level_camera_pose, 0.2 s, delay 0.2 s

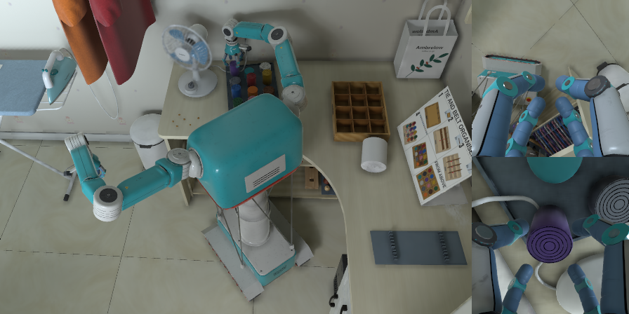R -115 1533 1708, -1 100 0, -90 -1 -43, 59, tips 0 -36 123, 36 0 123, 0 36 123, -36 0 123. L -663 1423 951, 0 100 -1, -100 0 6, 20, tips 0 17 123, 17 0 123, 0 -17 123, -17 0 123. Base. Camera 1621, -6 81 58, 100 7 0
R471883677499600500410499457059t500500500i500500500m500500500r500500500 L334856488500600499400500506020t500500500i500500500m500500500r500500500 B500500500

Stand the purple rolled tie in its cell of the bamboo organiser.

R471889677499600500410499457059 Lr501500500
